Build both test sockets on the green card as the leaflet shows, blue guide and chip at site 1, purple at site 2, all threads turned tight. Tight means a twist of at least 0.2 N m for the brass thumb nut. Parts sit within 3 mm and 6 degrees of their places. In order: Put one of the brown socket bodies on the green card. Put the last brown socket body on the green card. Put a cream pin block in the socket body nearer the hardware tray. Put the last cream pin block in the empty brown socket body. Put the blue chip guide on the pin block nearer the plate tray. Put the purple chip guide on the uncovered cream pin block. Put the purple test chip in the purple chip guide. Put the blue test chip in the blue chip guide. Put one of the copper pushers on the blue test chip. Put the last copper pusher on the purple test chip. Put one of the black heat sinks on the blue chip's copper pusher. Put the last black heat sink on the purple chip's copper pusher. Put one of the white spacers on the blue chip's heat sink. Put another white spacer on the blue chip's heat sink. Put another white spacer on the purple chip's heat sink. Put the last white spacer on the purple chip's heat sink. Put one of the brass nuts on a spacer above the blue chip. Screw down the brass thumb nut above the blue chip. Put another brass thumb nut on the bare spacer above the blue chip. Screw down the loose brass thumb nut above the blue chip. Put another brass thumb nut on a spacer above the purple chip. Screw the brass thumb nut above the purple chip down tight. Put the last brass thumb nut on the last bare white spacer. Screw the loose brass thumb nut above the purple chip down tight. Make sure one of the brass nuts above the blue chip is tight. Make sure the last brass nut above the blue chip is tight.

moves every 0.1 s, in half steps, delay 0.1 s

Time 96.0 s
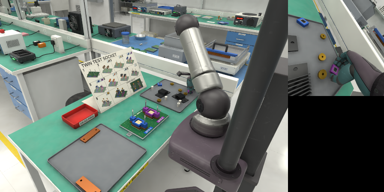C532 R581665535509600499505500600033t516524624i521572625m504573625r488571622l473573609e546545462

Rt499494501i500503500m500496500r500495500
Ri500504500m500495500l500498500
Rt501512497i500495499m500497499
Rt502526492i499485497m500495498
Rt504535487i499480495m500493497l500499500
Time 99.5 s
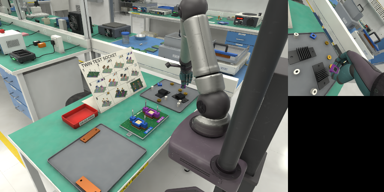C532 R560645515508600498524500597024t515529624i521568625m504567625r488564622l472566609e540524434

R410470407500522500500t501514496i500492498e447476398
R410470407500522500500e470476400
R410470407498522499500
R408470406498522499500
R408470406498522499500
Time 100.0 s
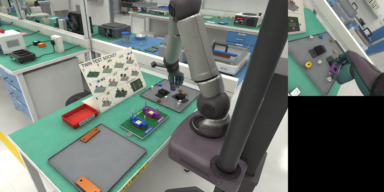C532 R543639498508600497537500593024t515528624i521568625m505567625r488564622l472566609e533520418

R408474406500522500500
R407478408500522500500
R408486406498522499500
R407494408497522501500
R414516414497522501500
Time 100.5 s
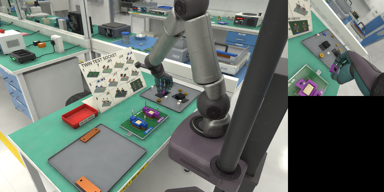C532 R524634478507600496552500586024t515528624i521568625m505567625r488564622l472566609e535517403

R423540424497520501500
R448570448498516499500
R473588474
R493588491
R501572498
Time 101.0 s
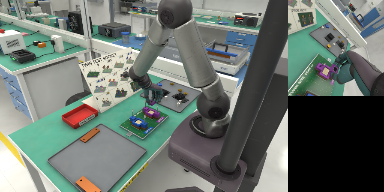C532 R512645466507600495561500579024t515528624i521568625m505567625r488564622l472566609e523522401

R503544499
hold
hold
hold
hold
hold
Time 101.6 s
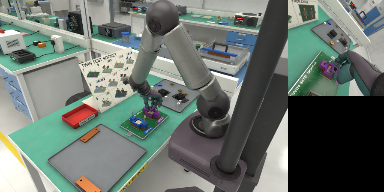C532 R512653466507600494561500579024t515528624i521568625m505567625r488564622l472566609e515527402

hold
R503498503
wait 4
R502502501t502514496i499491497m500495498
R502506501502496501500e495502502
R502510501503494499500e491506501
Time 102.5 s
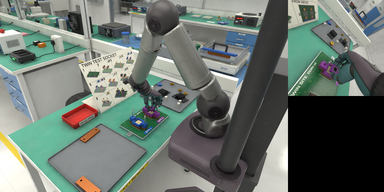C532 R512653467507600494561500579024t515528624i521568625m505567625r488564622l472566609e515527403

R504512501503494499500t502516495
R504512501t502517495i500490497m500494498
R502512501t502519494i500488497m500493498r500499500l500498500
R502512501
R502512501
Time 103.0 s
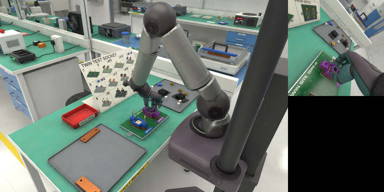C532 R512655467508600496559499581024t515529624i521568625m504567625r488564622l472566609e513529403

R502510501
hold
hold
R502500501t502517495i499489497
hold
hold
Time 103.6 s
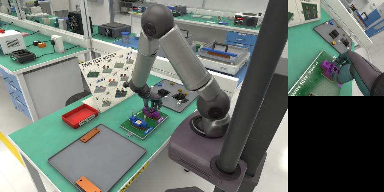C532 R512657467507600496559499581024t515529624i521568625m504567625r488563622l472564609e511530403

hold
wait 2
R503498499t501511498i500493499m500496499
Rt500502500i500499500m500499500
R503496499t500498500i500502500m500502500r500502500l500502500
R504492499t500497500i500504500m500504500r500504500l500504500
